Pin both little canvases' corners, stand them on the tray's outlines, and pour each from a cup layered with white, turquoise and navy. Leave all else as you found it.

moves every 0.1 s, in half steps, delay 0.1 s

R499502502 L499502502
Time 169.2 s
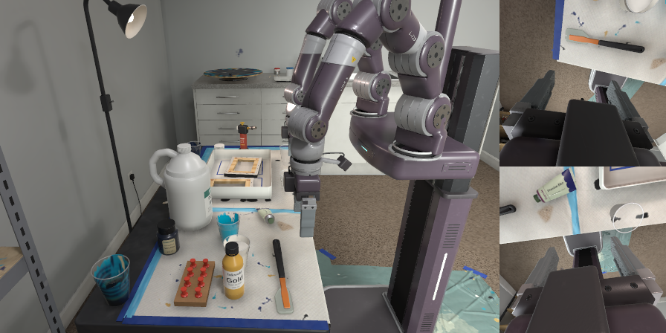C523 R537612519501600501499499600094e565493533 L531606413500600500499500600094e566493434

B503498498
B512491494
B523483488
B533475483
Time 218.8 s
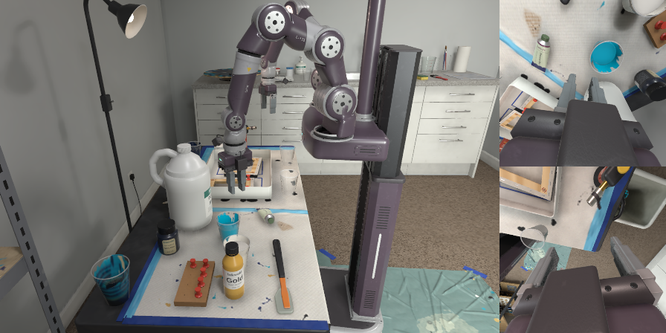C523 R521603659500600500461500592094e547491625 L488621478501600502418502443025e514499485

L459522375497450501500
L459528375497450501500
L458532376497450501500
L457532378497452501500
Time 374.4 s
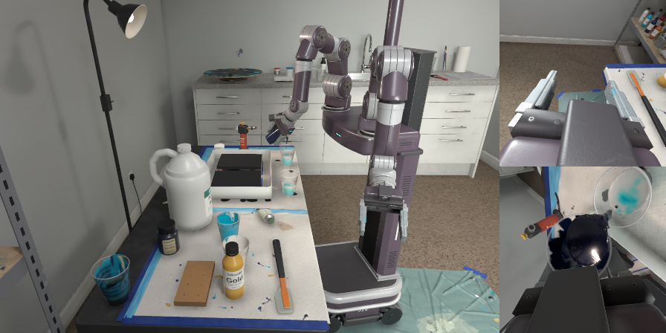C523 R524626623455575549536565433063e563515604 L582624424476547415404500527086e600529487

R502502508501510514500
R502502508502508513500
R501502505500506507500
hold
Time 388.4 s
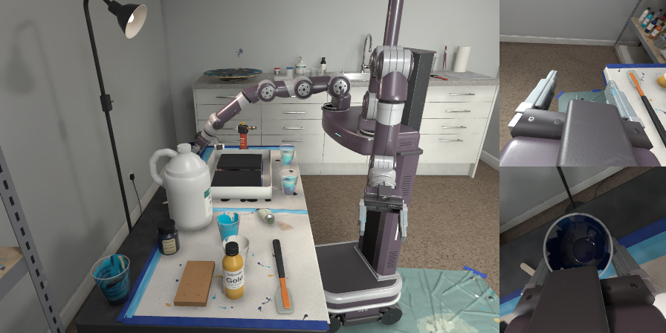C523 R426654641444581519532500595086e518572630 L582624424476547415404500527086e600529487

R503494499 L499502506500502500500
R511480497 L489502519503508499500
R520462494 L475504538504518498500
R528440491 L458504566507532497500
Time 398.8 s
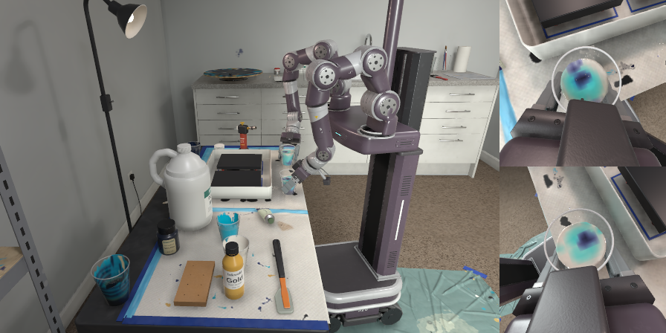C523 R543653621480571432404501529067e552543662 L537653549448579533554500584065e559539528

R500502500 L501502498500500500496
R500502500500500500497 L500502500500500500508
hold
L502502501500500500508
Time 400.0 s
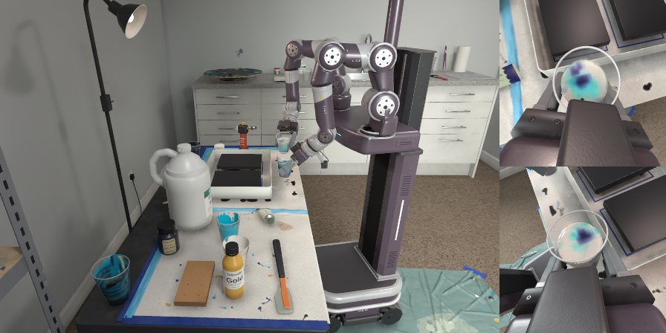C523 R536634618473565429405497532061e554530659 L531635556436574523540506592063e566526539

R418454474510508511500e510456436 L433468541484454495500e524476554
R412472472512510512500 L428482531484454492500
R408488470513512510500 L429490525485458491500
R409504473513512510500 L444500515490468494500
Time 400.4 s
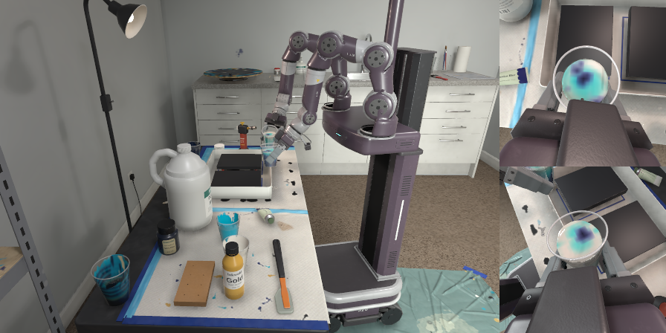C523 R517626612464568436408487537061e555520646 L516629563437577491507518598063e571518558

R415514474513510510500e492506479 L462504505493480496500e464506529
R437514481510508506500e483518471 L481502500497490498500e481500512
R461512488507506504500 Le496500502
R483508494
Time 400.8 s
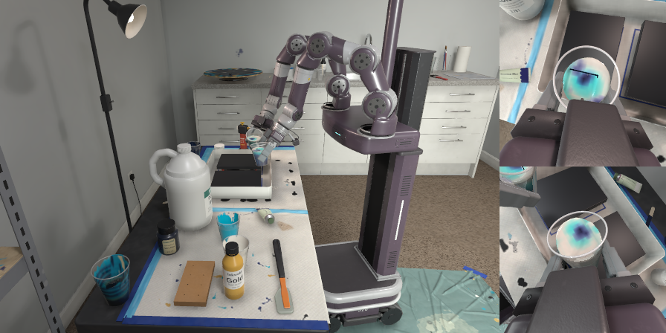C523 R501629608457571445412479542061e551523637 L508629565442579479495522597063e564519565

hold
hold
hold
hold
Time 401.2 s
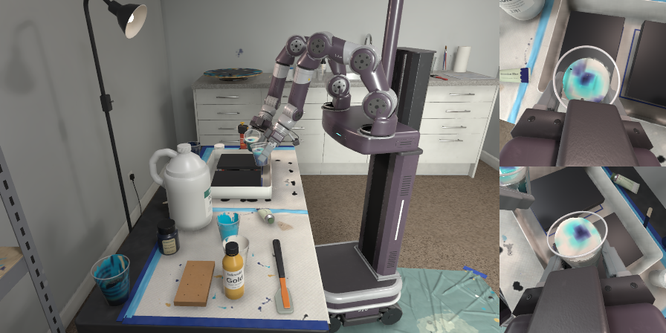C523 R499629607456571446412478542060e550524636 L508629565442579479495522597063e564519565

hold
hold
hold
hold
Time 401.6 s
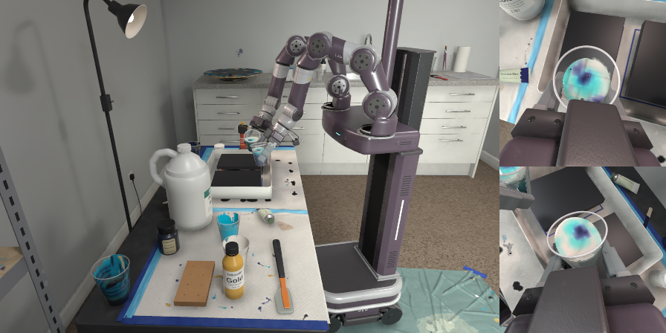C523 R499629607456571446412478542060e550524636 L508629565442579479495522597063e564519565

hold
hold
hold
hold
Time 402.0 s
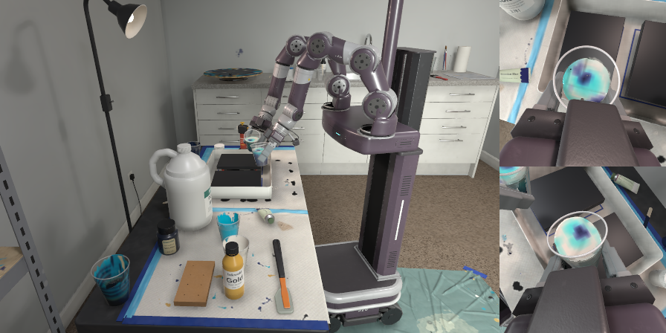C523 R499629607456571446412478542060e550524636 L508629565442579479495522597063e564519565

hold
hold
hold
hold
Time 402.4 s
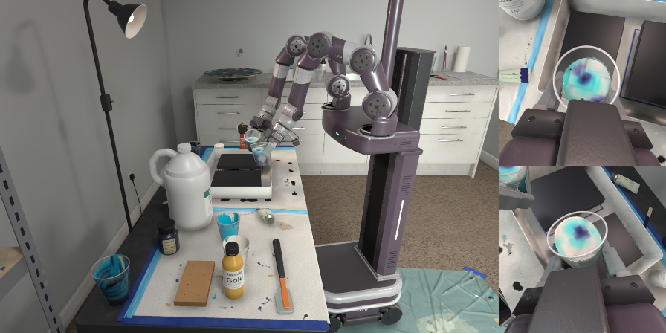C523 R499629607456571446412478542060e550524636 L508629565442579479495522597063e564519565

hold
hold
R493506503504492509500 L502508489496508495500
R485512505506486518500 L501514479490516489500
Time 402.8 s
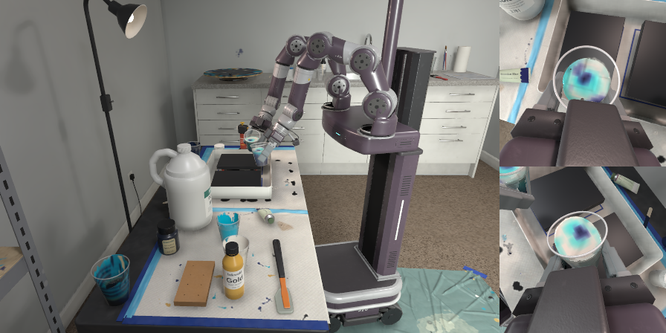C523 R499630607456571445412477541060e550524636 L508630565442579479496522597063e564519565

R484514504509480520500 L499514478485524486500
R485512505514476523500 L497512482482532484500
R486506503516476524500 L494506482479536485500
R487502499516476524500 L490502485477538488500
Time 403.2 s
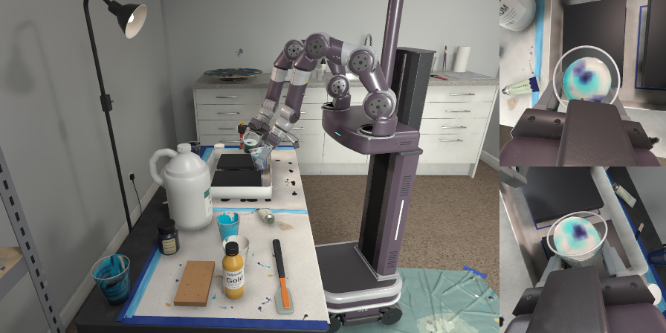C523 R495632608454568444412458521060e548529638 L507632560448583481523535591063e560520561

R490502497518474520500 L488500488476540490500
R490504497520476517500 L487500490473542491500
R490502497521478515500 L486502489474540493500
R490500494520478514500 L484502492474538496500
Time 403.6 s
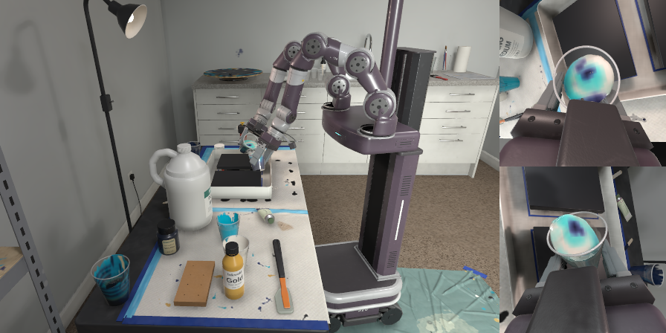C523 R493633608455570445416446500060e548530637 L505633558449584482549546574063e558519560

R490500494514484511500 L481502496473538498500
R488500497508492510500 L480500498473536498500
R475500503506498509500 L485502498479526499500
R460500508506500506500 L488502500487516502500
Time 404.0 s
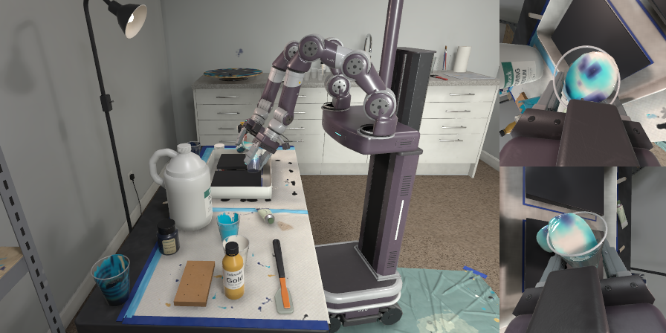C523 R488633607454572448422439486060e548531635 L500633557445581480569557545063e555521560

R451498512506502506500 L483500501489510503500
R448498513506504506500 L475500499490506501500
R445498509508504507500 L464502497492502502500
R445500509508504507500 L454502495492500502500
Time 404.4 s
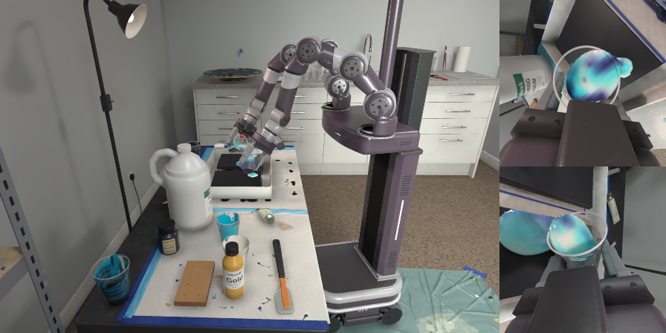C523 R476633610450572452424437484060e543533635 L494633556443579477570561537063e553524561

R449500504506504506500 L449500495492498502500
R451500501506504506500 L449500495492496502500
R452498499508502507500 L450498498492498502500
R453498500508502507500 L450498502492498502500
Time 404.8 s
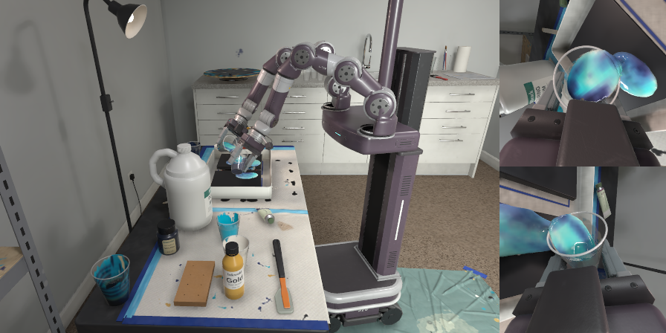C523 R464633610446572457427434482060e538537634 L482634555444577471569564534063e548529561

R464498502508500507500 L452498506492498502500
R476498504508496507500 L454496507492498502500
R488500512508494507500 L456496506492498502500
R493500524506494506500 L462496505490500501500
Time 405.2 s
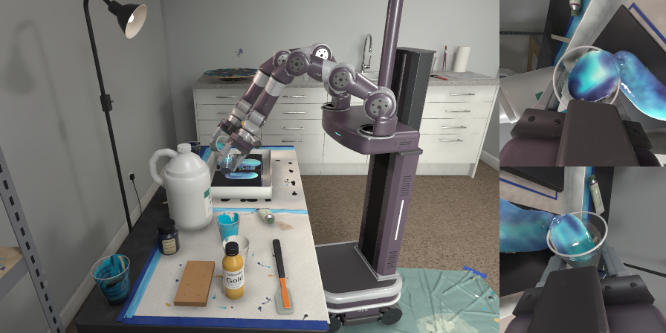C523 R458633611444572459430432477060e536538633 L472633556444575465569566531063e545534563

R498500538506494506500 L471496501490502501500
R501500552506492509500 L481498493492504502500
R504500556506490509500 L487498478492504502500
R506500552508490507500 L490498466492506502500
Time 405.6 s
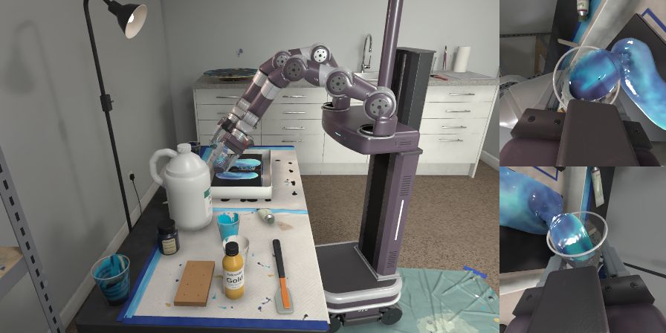C523 R457633620442571459435430470060e536539638 L466633556443572461569568525063e543539564

R509502531508490507500 L493498454490506501500
R512500507506488509500 L496498444490506501500
R516500496508486510500 L498498445492506502500
R523500493508484510500 L501498452489508503500
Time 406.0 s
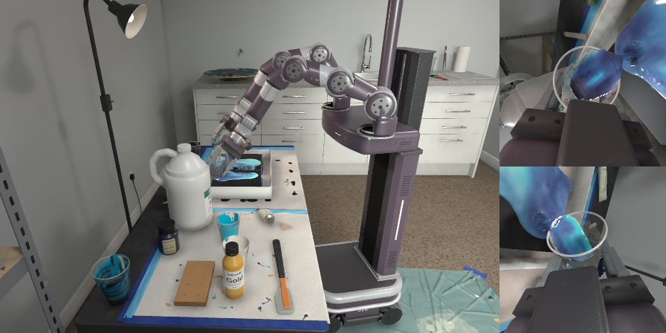C523 R459633626442569458443428461060e537540642 L464632545441569459569570517063e541539559

R535498488509480512500 L504498470489508503500
R546498481509476512500 L509498489489508503500
R553498478509474512500 L517498499487512502500
R555500479506474513500 L525500501486514503500
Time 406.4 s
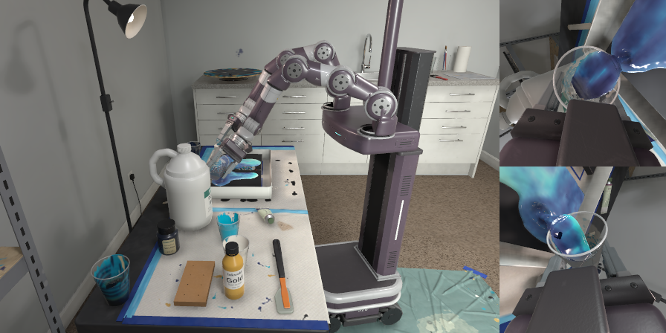C523 R469632622443567452459427446060e543538642 L466632540436564458569572504063e541538556

R553500483505476515500 L533500504485516505500
R553500485505476515500 L541500506484518504500
R551498489506478513500 L546498509484518504500
R552498492505478515500 L546500509485518505500
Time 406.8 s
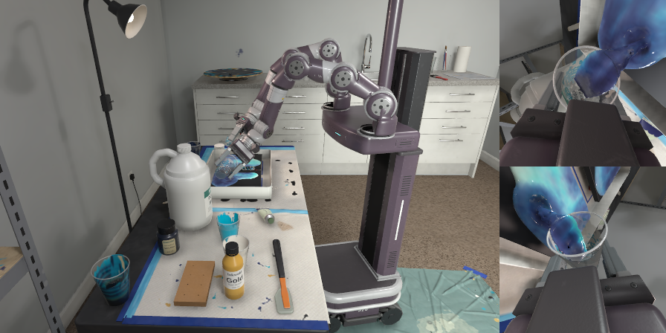C523 R480632619445563445478426437060e549537643 L474631541428557460566574486063e544535557

R554500493503478514500 L544500505487516506500
R549502492503480514500e525504506 L543502502487516506500
R538502490502482515500e524508503 L542500500484516507500e505502503
R527500490502486515500e515506502 L543500498484514507500
